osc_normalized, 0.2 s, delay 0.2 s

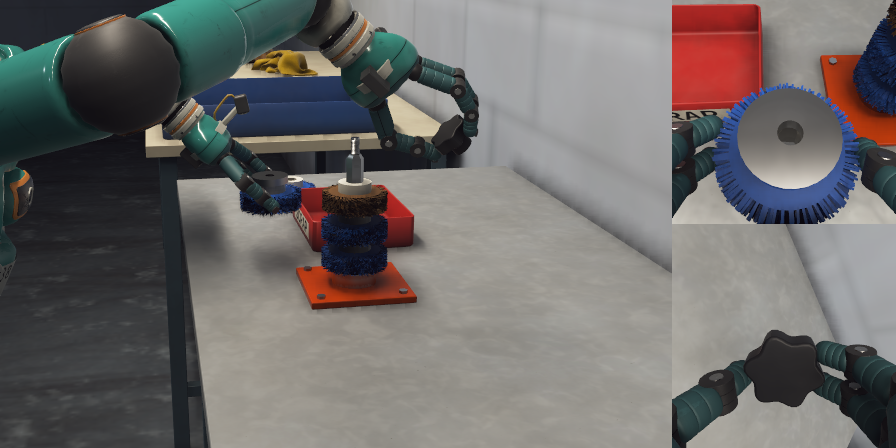R 648 -282 245, 74 -5 -68, 59 -45 67, 38, tips 0 -28 145, 12 27 146, -12 25 146. L 507 42 102, 71 -13 -69, -18 -98 -1, 83, tips 0 53 146, 12 -47 147, -12 -48 146. Base. Camera 222 -1274 464, 27 92 -29, 96 -28 0

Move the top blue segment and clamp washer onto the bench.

[0.000, 0.000, 0.000, 0.000, 0.000, 0.000, 0.64, 0.000, 0.000, 0.000, 0.000, 0.000, 0.000, 0.000, 0.000, 0.000, -0.003, 0.010, -0.151, -0.004, -0.003, 0.006, -0.08, 0.000, 0.000, 0.000, 0.000, 0.000, 0.000, 0.000, 0.000, 0.000, 0.000, 0.000, 0.000]
